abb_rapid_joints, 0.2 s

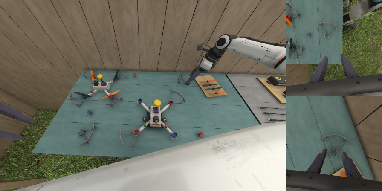R joints 80 64 -88 72 97 -71 -40, 544 -445 57, 17 17 -97, 72 -70 0, 55. L joints 88 81 -71 126 100 -104 -52, 331 350 200, 0 0 -100, -99 14 0, 45. Torso joints 354. Base. Camera 142 -17 514, 58 -14 -80, -23 -97 0
T_ROB_R: MoveAbsJ [80.0,63.8,-88.4,71.6,97.2,-70.5,-40.3], vmax, fine, tool0;
T_ROB_R: g_MoveTo 54.6;
T_ROB_L: MoveAbsJ [87.9,81.3,-70.9,126.2,100.1,-104.1,-52.0], vmax, fine, tool0;
T_ROB_L: g_MoveTo 44.6;
Set_torso [354.4];
Set_base [0.0,0.0,0.0];

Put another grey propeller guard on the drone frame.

T_ROB_R: MoveAbsJ [78.9,63.4,-88.5,71.1,97.1,-69.4,-40.5], vmax, fine, tool0;
Set_base [-0.1,0.0,0.0];
